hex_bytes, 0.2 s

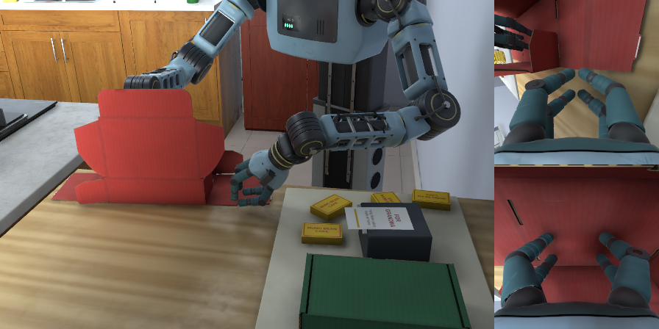R -255 594 1135, -1 98 -20, 100 0 -9, 64, tips 19 -40 131, 19 40 132, -19 40 131, -19 -40 131. L -32 572 1028, -60 74 30, 76 64 -7, 3, tips 19 10 131, 19 -10 131, -19 -9 131, -19 9 131. Base. Camera 616, -2 44 90, 100 3 0

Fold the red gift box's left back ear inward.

800800800800800800597800800800800800800800800800800800800A4588C8287FE6C480CF7A800800800800800800800800800800800800800800800
